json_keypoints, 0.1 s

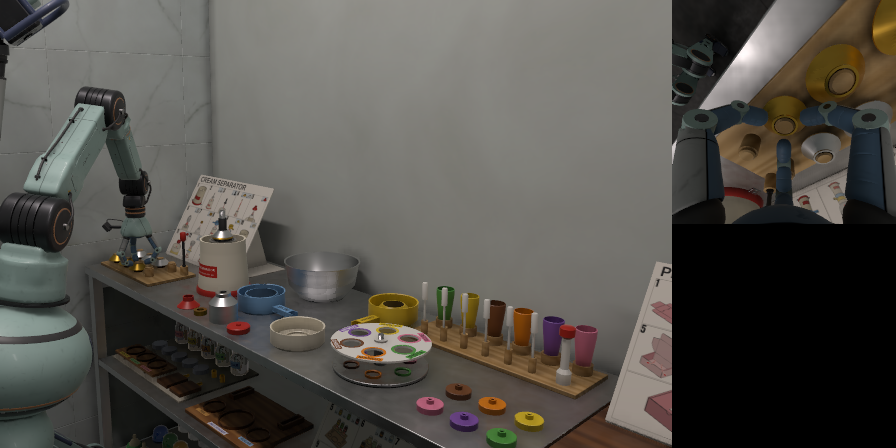R 376 374 33, 0 0 -100, 97 25 0, 39, tips 0 -28 132, 24 14 132, -24 14 132. Base. Camera -517 -1433 567, 68 71 -20, 72 -69 1
{"arm": {"points": [376.2, 373.5, 153.4, 347.4, 366.1, 33.4, 404.9, 381.2, 33.4], "thumb": [0.0, -27.9, 132.3], "index": [24.1, 13.6, 132.3], "middle": [-23.9, 13.7, 132.2]}, "base": [0.0, 0.0, 0.000]}

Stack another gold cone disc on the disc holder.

{"arm": {"points": [375.9, 373.5, 153.1, 354.5, 368.0, 33.1, 397.4, 379.3, 33.1], "thumb": [0.0, -14.8, 132.3], "index": [14.1, 8.6, 132.3], "middle": [-13.9, 7.7, 132.2]}, "base": [0.2, -0.3, 0.000]}
